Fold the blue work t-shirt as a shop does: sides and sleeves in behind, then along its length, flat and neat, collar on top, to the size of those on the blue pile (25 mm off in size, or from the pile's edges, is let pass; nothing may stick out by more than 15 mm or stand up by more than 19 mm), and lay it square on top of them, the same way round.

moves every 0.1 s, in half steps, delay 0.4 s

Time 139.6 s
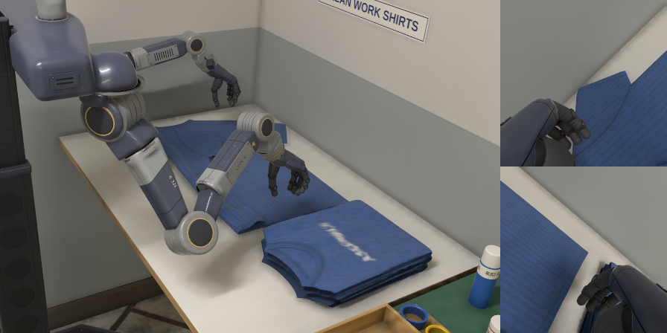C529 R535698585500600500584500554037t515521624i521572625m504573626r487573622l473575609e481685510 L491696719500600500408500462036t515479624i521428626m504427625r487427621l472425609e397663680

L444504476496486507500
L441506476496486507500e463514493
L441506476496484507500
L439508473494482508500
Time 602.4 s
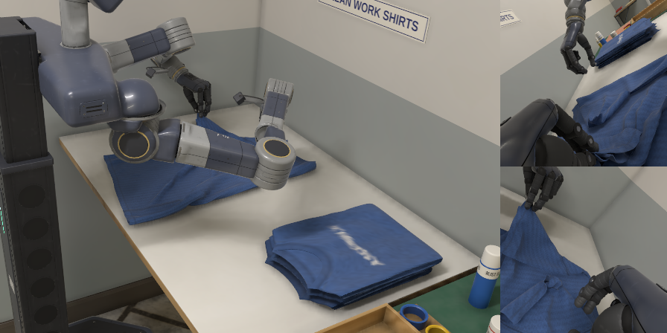C529 R524691648500599514498486599027t515526625i523568625m506568626r490541566l478539560e522656539 L473699698532592479422538550000t515460625i525452625m506451626r490457556l478458551e455626662

R494494453499502501500 L487532493500502497500
R493494455 L487532493500502497500
R491496459500502500500 L490530493499502499500
R491496462 L493528493499502499500e495518510
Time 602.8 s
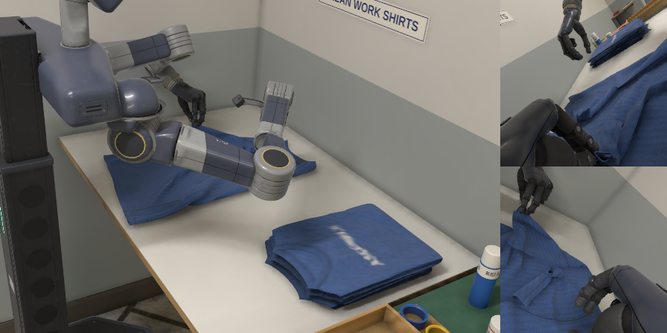C529 R524688638500599515500485599027t515526625i523568625m506568626r490541566l478539560e521657528 L469707696533592478424540551000t515460625i525452625m506451626r490457556l478458551e455632665

R493498466500502500500 L495524494499502499500e494514511
R492498469 L496522496
R494500476 L497516497500502500500
hold
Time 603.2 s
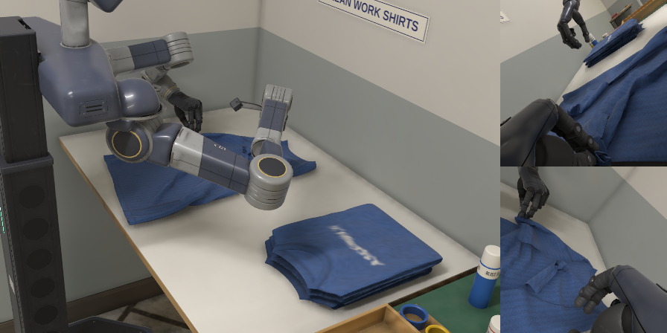C529 R523687628500599514501486599027t515526625i523568625m506568626r490541566l478539560e519657519 L467714695534591476425541552000t515460625i525452625m506451626r490457556l478458551e454637666

hold
hold
hold
hold
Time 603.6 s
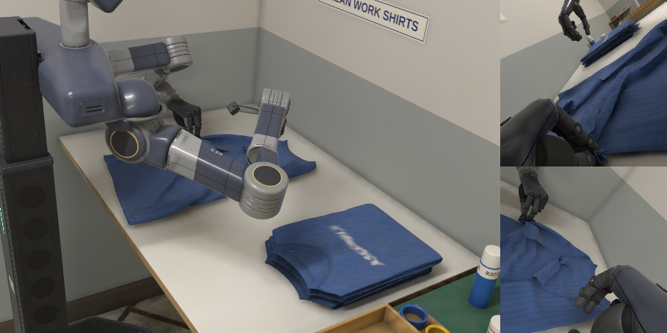C529 R521687621500599515502485599027t515526625i523568625m506568626r490541566l478539560e517658513 L466719694534591475426542552000t515460625i525452625m506451626r490457556l478458551e454640668

L499500501
R499498499
L497500500
hold
hold
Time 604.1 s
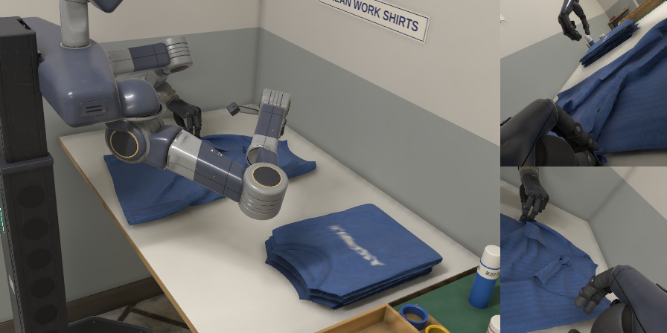C529 R521687621500599514502486599027t515526625i523568625m506568626r490541566l478539560e517658513 L466719694534591475426542553000t515460625i525452625m506451626r490457556l478458551e454640668

Rt500498500i500502500m500502500
Rt500495500i500505500m500505500 Lt504468484i495512494m498513491r500500501l500500501
Rt500495500m500505500 Lt502492495i499495500m500494498r500503503l501502503
Lt500515499i499479501m500480500r500502506l501502505
Lt500521500i498477501m499476500r500502509l501502507
Lt500524501i498479500m499479500
Lt500511500i498490499m500491499
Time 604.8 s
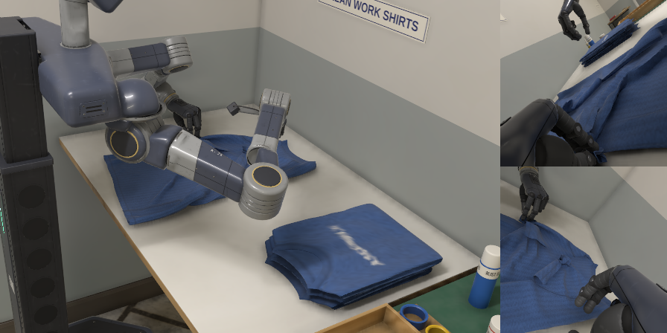C529 R522687621500599514502486599030t515524625i523570625m506569626r490541566l478539560e517658513 L466719694534591475426542553000t515460625i526452625m506451626r490457556l478458551e453640668

Lt500504500m500499499l500500502
Li499500500m500502500l500500501
hold
hold
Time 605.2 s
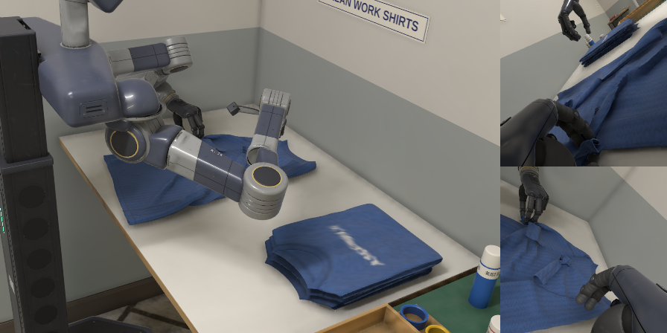C529 R521687621500599514502486599037t515521625i523573625m506573626r490541566l478539560e517658513 L466719694534591475426542553032t515476624i525430626m506428626r490460565l479461558e453640668

L497500500t500502501
L496500501501500501500
L494500503i501500500
L494500503503500503500
L493500504503500503500t499503500
L494500503503500503500t499504500
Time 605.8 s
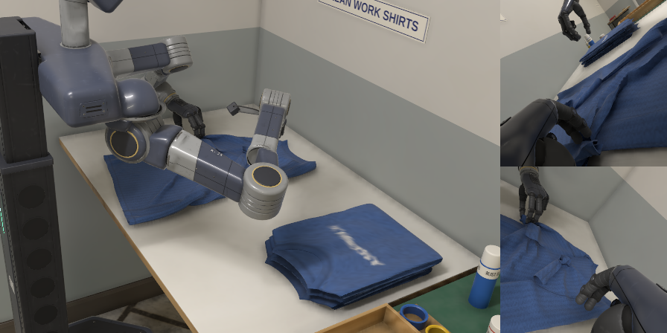C529 R521687621500599514502486599037t515521625i523573625m506573626r490541566l478539560e517658513 L466719694534591475426542553036t515479624i523427625m506427625r490460566l479461560e453640668

L493500504503500503500
L493500504503500503500
L491500503503500503500
L493498501503500503500
